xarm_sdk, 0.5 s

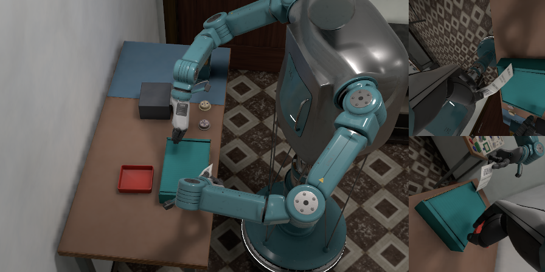R 501 -42 948, 27 -6 -96, 21 98 0, 8, tips 16 31 124, 16 63 125, 6 43 74. L 447 178 1016, -8 -92 -37, 72 -31 62, 0, tips 16 -45 123, 16 -58 124, 7 -44 70. Base. Camera 648 987 2213, -15 -62 -77, -97 23 0
right.set_servo_cartesian([501.4, -42.5, 948.2, 179.9, 16.3, 167.9])
right.set_gripper_position(69)
right.move_thumb(15.6, 30.5, 124.2)
right.move_index(15.8, 63.2, 125.2)
right.move_middle(6.2, 43.4, 74.0)
left.set_servo_cartesian([447.0, 177.7, 1016.3, 121.2, 44.0, 17.9])
left.set_gripper_position(0)
left.move_thumb(15.6, -44.8, 122.9)
left.move_index(15.9, -58.4, 124.4)
left.move_middle(6.7, -44.2, 69.5)
base.move(0.0, 0.0, 0.0)

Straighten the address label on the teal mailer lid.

right.set_servo_cartesian([502.0, -42.9, 947.3, 180.0, 16.2, 167.9])
right.set_gripper_position(66)
right.move_thumb(15.4, 30.4, 124.1)
right.move_index(15.2, 63.7, 125.6)
right.move_middle(6.2, 43.5, 73.9)
left.set_servo_cartesian([472.8, 109.1, 1011.7, 116.5, 39.3, 14.6])
left.set_gripper_position(3)
left.move_thumb(15.6, -46.9, 121.9)
left.move_index(15.9, -55.2, 123.3)
left.move_middle(6.7, -44.2, 65.7)
base.move(0.0, -0.1, 0.0)
